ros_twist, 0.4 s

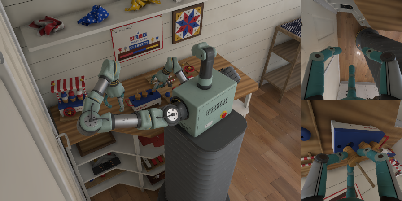R 544 -87 152, 34 40 -85, 39 76 52, 32, tips 0 -19 143, 24 9 145, -25 10 145. L 304 338 416, 0 0 -100, 42 -91 0, 60, tips 0 38 147, 33 -18 146, -33 -19 147. Base. Camera -633 795 1395, 59 -43 -68, -62 -79 -4

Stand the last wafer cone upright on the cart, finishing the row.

right_twist: {linear: {x: 0.006, y: 0.017, z: -0.003}, angular: {x: 0.11, y: 0.04, z: -0.07}}
right_gripper: {position: 0.017}
right_thumb: {thumb_x: 0.000, thumb_y: 0.000, thumb_z: 0.000}
right_index: {index_x: 0.000, index_y: 0.000, index_z: 0.000}
right_middle: {middle_x: 0.000, middle_y: 0.000, middle_z: 0.000}
left_twist: {linear: {x: 0.000, y: 0.000, z: 0.000}, angular: {x: 0.00, y: 0.00, z: 0.00}}
left_gripper: {position: 0.060}
left_thumb: {thumb_x: 0.000, thumb_y: 0.000, thumb_z: 0.000}
left_index: {index_x: 0.000, index_y: 0.000, index_z: 0.000}
left_middle: {middle_x: 0.000, middle_y: 0.000, middle_z: 0.000}
cmd_vel: {linear: {x: 0.000, y: 0.000}, angular: {z: 0.000}}
